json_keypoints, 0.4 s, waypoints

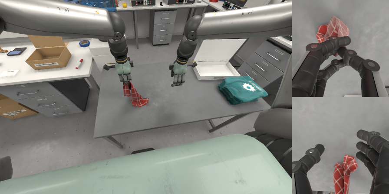R 544 -276 970, 8 -1 -100, -100 1 -8, 59, tips 0 -39 145, 23 37 147, 0 37 147, -23 38 147. L 572 29 995, 9 0 -100, 100 -1 9, 0, tips 0 4 143, 23 8 141, 0 -11 147, -23 12 140. Base. Head -10 55. Camera 126 -14 1427, 56 -10 -82, -17 -98 0
{"right": {"points": [534.6, -275.1, 1089.7, 583.8, -276.5, 973.4, 505.1, -275.9, 966.9], "thumb": [0.0, -39.2, 144.8], "index": [23.0, 37.3, 146.8], "middle": [0.0, 37.4, 147.0], "ring": [-23.0, 37.8, 146.6]}, "left": {"points": [561.7, 29.5, 1114.3, 582.2, 29.0, 995.6, 562.3, 29.3, 993.9], "thumb": [0.0, 3.9, 142.6], "index": [23.0, 7.8, 140.5], "middle": [0.0, -11.4, 147.3], "ring": [-23.0, 11.6, 140.5]}, "base": [0.0, 0.0, 0.000], "head": [-0.174, 0.961]}

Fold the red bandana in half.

{"right": {"points": [529.2, -235.8, 1075.2, 580.1, -237.0, 959.5, 500.9, -236.2, 952.0], "thumb": [0.0, -39.7, 144.8], "index": [23.0, 37.8, 146.7], "middle": [0.0, 37.3, 146.7], "ring": [-23.0, 38.1, 146.5]}, "left": {"points": [558.5, 75.2, 1067.2, 580.2, 75.0, 948.8, 560.3, 75.3, 946.8], "thumb": [0.0, -12.8, 131.8], "index": [23.0, 8.0, 140.4], "middle": [0.0, 7.1, 140.0], "ring": [-23.0, 11.6, 139.4]}, "base": [0.0, -0.7, 0.000]}
